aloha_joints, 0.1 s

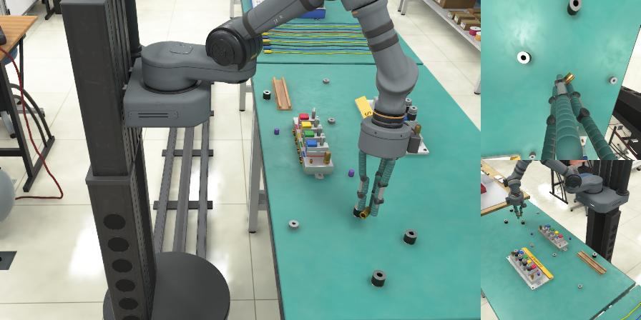R joints 12 19 41 107 -31 35 20, 514 -282 58, -5 -19 -98, -66 -73 18, 20. Torso joints 807. Base. Camera 165 -1079 759, 5 81 -58, 100 -5 3
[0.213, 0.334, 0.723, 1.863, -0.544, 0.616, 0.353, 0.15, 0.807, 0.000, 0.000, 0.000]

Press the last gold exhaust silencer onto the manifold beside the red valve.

[0.089, 0.357, 0.633, 2.053, -0.839, 0.512, 0.440, 0.12, 0.807, 0.000, 0.000, 0.000]
